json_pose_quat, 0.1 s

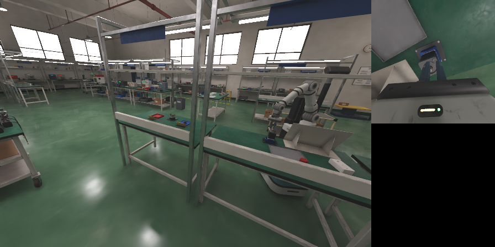R 237 -488 990, 0 0 -100, -66 -75 0, 14. Base. Camera 1557 -1317 1492, -93 -8 -37, -10 99 3
{"arm": {"position": [0.237, -0.488, 0.990], "rotation": [0.001, 0.936, -0.353, 0.000], "gripper": 0.014}, "base": [0.000, 0.000, 0.000]}

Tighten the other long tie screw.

{"arm": {"position": [0.238, -0.490, 0.975], "rotation": [0.001, 0.957, -0.291, 0.000]}}
